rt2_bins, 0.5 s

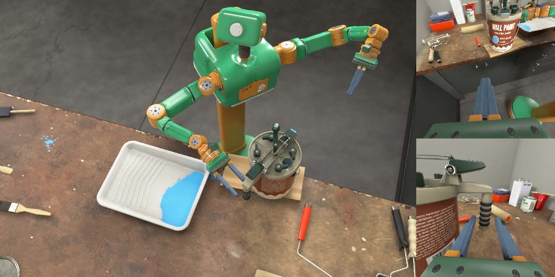R 509 -253 150, 96 26 -12, 26 -97 0, 44. L 360 283 186, 45 -67 -59, -83 -55 0, 0. Camera 1051 -521 1492, -49 16 -85, 42 90 -7

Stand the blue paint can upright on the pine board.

0 101 120 143 129 127 127 114 128 128 128 128 128 128 254
